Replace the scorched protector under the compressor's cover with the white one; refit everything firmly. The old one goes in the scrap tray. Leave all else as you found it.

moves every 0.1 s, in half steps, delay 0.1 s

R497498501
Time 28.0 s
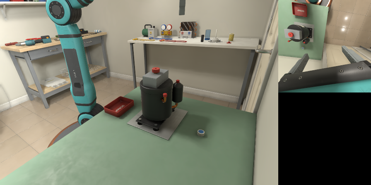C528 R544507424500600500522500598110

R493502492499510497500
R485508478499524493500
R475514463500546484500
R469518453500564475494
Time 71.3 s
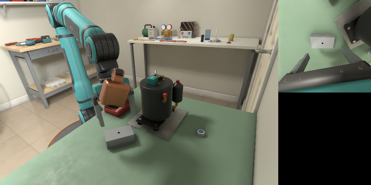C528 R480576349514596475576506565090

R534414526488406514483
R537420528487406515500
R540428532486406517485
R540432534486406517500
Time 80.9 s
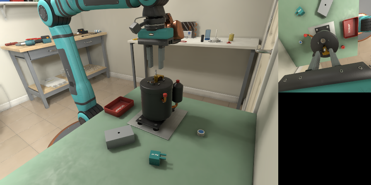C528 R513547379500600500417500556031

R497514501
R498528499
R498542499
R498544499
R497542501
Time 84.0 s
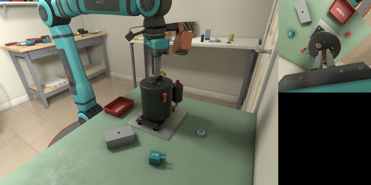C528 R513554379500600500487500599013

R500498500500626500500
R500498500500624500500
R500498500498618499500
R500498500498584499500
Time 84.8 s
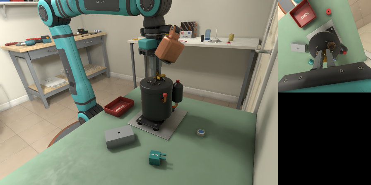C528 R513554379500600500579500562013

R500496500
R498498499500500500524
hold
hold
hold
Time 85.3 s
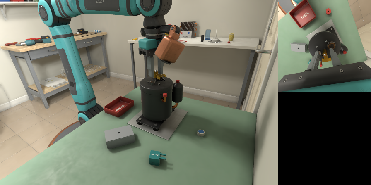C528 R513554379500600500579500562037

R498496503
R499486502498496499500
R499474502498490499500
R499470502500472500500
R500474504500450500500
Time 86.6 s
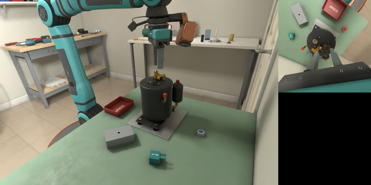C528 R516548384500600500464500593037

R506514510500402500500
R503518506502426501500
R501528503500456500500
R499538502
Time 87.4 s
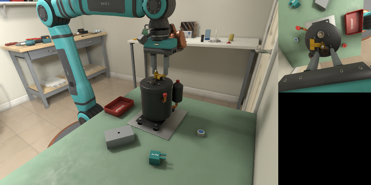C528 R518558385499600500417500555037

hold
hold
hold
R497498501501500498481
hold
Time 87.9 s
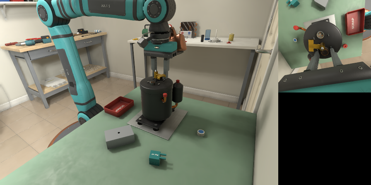C528 R518559385500600500417500555037

hold
hold
R499488502
R499468502500500500495
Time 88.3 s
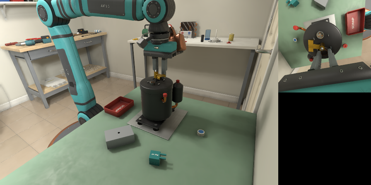C528 R518559385500600500417500555022

R497448501
R497436501
R492436502498500499500
R484440505497502496500
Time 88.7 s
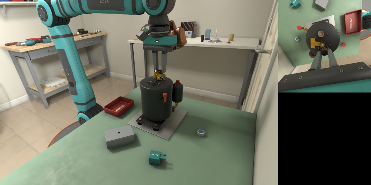C528 R518551385500600500417500555022

R462454511492502489500
R435470518486504476500
R407492526480506466500
R390510532478508462500
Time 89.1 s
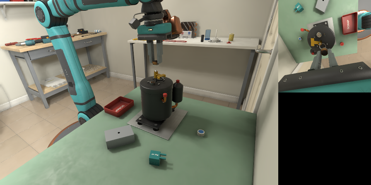C528 R510544387509600495418510557022

R385532534480510470500
R386552532487512481500
R393570531495512493500
R401586529499512497500
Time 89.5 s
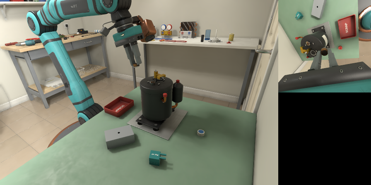C528 R491550393525596484425529559022

R415600525501512503500
R428612522503512504500
R446618515503510504500
R462620511502510501500
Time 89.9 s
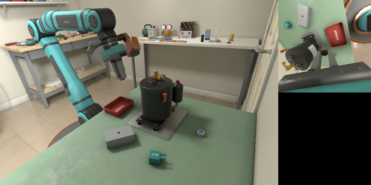C528 R476568397523596483429528565022

R475608507
R486588504499504497500
R493560501499502497500
hold
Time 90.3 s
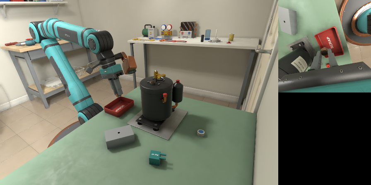C528 R472586399523596482432529567022

R501510498
hold
R500500500
hold
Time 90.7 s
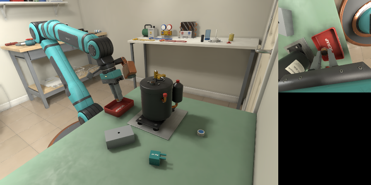C528 R472589399523596482432529568022

hold
hold
R501500498
R502500497
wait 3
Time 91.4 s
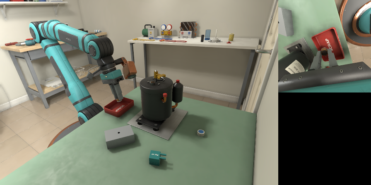C528 R472589398523596482432529568022

R496516503
R494532503
R494544503
R495542502
R497536501
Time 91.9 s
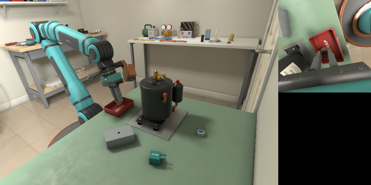C528 R471594399523596482432529568022

R498526499
R500516500
hold
hold
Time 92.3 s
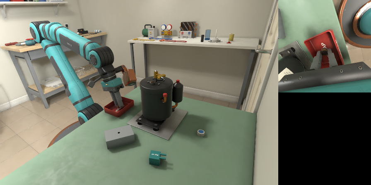C528 R471599399523596482432529568022

hold
R500500500500500500512
hold
hold
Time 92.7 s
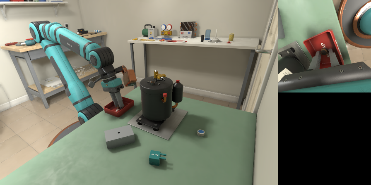C528 R471599399523596482432529567034

hold
R499486497
R499464497
R501438498
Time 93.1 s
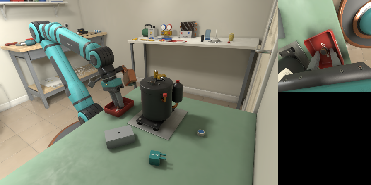C528 R471597399523596482432529567034

R501414498502500501500
R506394490
R514380480503502504500
R526376466
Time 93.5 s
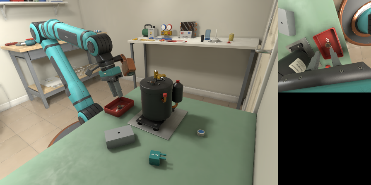C528 R472580398523596482432528568034

R539378455
R550386443
R562396434498502499500
R573410427
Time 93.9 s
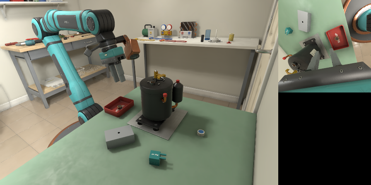C528 R480560389521596483433527569034

R583422423497502498500
R593434421497500498503
R600446421498500499500
R606458422499502497500
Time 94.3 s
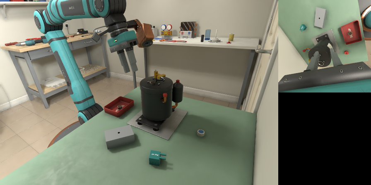C528 R495547376522596481433529568037

R612472423
R615484427
R617498431500500496500
R619514436498500495503
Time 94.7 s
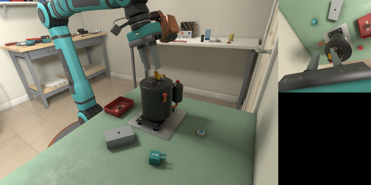C528 R515544363523596481434529569037

R617530442
R614550449501500498500
R604568458505502503500
R589588468509502508500
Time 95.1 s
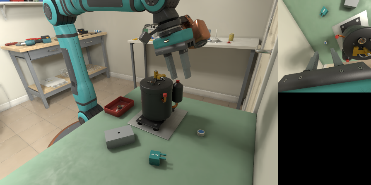C528 R535552353523596482435529570040

R576602476513500514500
R559614485516500520500
R544624491519500524500
R530626496519502524500
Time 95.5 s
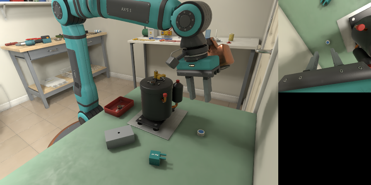C528 R547571349512599491432515572040

R518624501516502520500
R508610502512500516500
R503588504508500511500
R499558502505500507500
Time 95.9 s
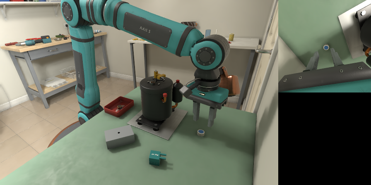C528 R550591349501600499432502573040

R499530502
hold
hold
hold
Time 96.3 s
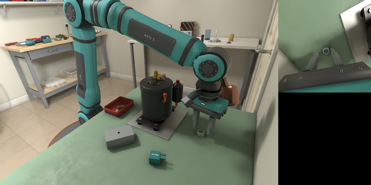C528 R550596349500600500432500573040

hold
hold
R498496503
hold
R498494503
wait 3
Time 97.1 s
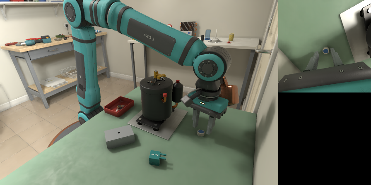C528 R550595349500600500432500573040

R499508506
R499520511
R499526511
R498524508
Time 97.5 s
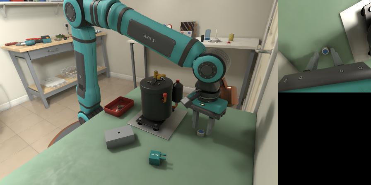C528 R550598350500600500432500573040

R498514503
R499506502
hold
hold
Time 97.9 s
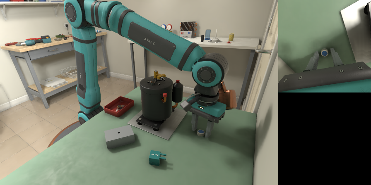C528 R550600350500600500432500573040

R499498502498500499478
hold
hold
hold
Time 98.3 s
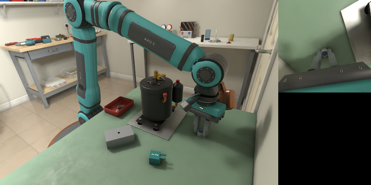C528 R550600350500600500432500573021

hold
R499496502500500500495
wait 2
R499474502
R499448502497498496500
R501414503492496486500
R503390502485494478500
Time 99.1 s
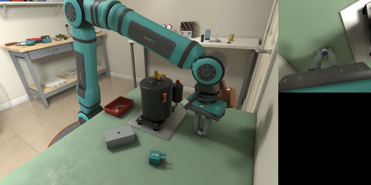C528 R550595350501600499432501573021

R505372503477494467500
R506362506473492462500
R499360513475490467500
R492362523482490479500
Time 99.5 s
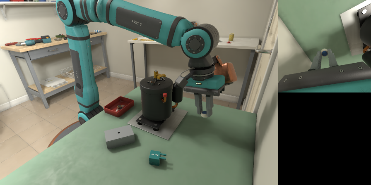C528 R551574351520597487431524568021

R480368535490488490500
R466376548495488497500
R450388559497488501500
R436402572500490504500
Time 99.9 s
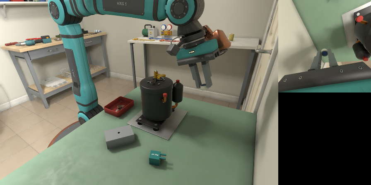C528 R547552357528594482428533562021

R421422584507490513500
R408442590512490523500
R398468596521490532500
R394492594524490539500
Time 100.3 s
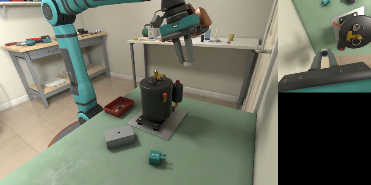C528 R533539371521597487422524558021

R406526580522492535500
R427552560517494528500
R457570535
R479576518506498510500
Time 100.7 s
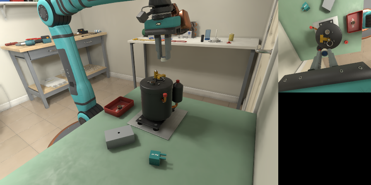C528 R519543384503600499417503556021

R492570507503500504500
R496558503
R497536501
hold
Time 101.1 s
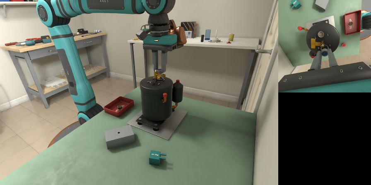C528 R517555385500600500417500556021

hold
hold
hold
R497504501
R497510501
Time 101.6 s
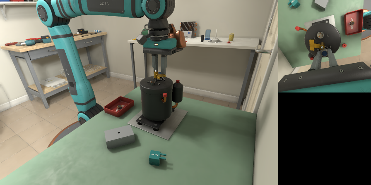C528 R517557385500600500417500556021

R498514499
R500514500
hold
R499504502
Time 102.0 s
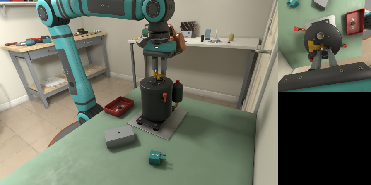C528 R517559385500600500417500556021

hold
hold
R499498502
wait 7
R499498502500500500512
hold
hold
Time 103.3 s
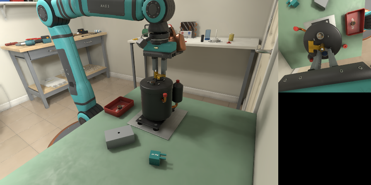C528 R517559385500600500417500556033

hold
R497494501
R497476501
R497460501
R497452501498506499500
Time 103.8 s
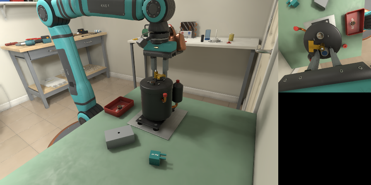C528 R517557385500600500417500556033

R497456501500516500500
R498466499500540500500
R497472496500564500500
R494478494500590500500
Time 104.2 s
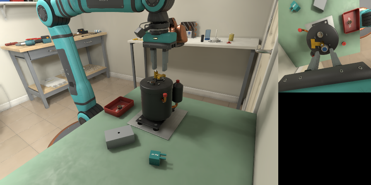C528 R517550385500600500426500567033

R490480490500608500497
R489486487500618500500
R487492486500622500500
R486498485500624500500
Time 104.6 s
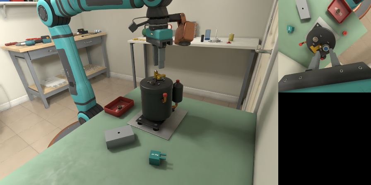C528 R516548383500600500481500598030

R486502485500624500500
R487508486499618502500
R491514488499606502500
R493516492497586501500
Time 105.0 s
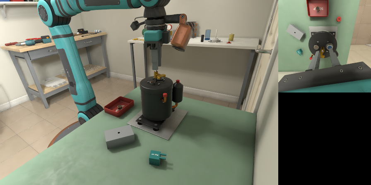C528 R514549380500600501551500586030

R496516495498562499500
R497520501498536499500
R497524501500516500500
R497520501
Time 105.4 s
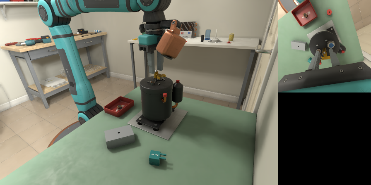C528 R513552379500600500578500563030

hold
hold
R499498502
hold
R499498502500500500470
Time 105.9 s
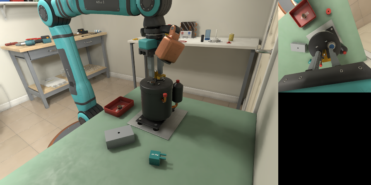C528 R513554379500600500578500562030

hold
hold
hold
R499498502500490500500
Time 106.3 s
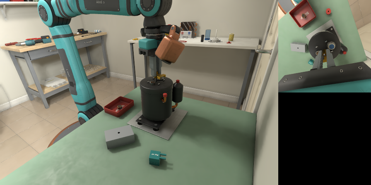C528 R513554379500600500578500562013

R499498502500454500500
R499498502500414500500
R499498502501388498500
R499498502501378498500
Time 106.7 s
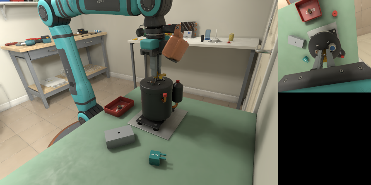C528 R513554379499600500547501588013

R500498500501376498500
R500498500501374498500
R499498502501374498500
R499498502501376498500
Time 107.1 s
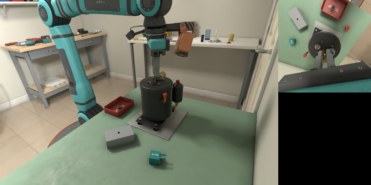C528 R513554379499600500474500597013

R499498502499376497500
R499498502501384498500
R499498502500420500500
R500500500500460500500
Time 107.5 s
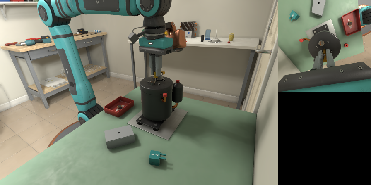C528 R513554379500600500420500560013

R499508502
R499518502
R499526502
R499534502
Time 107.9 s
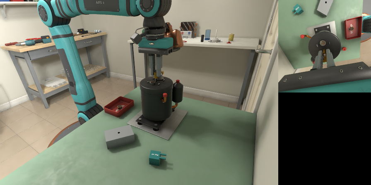C528 R513556379500600500416500555013

R499536502
R499534502
hold
R499520502
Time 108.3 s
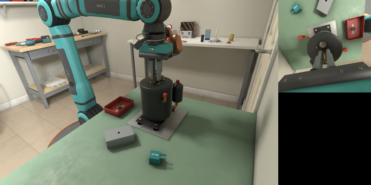C528 R513559379500600500416500555013

hold
hold
R499510502
R499500502500502500517
R499498502
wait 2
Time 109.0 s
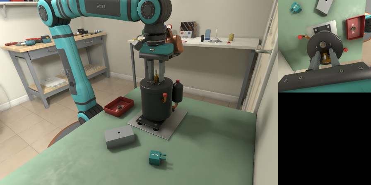C528 R514559379500600500417500555030

R497492501
R497476501
R497454501
R498434499500502500500
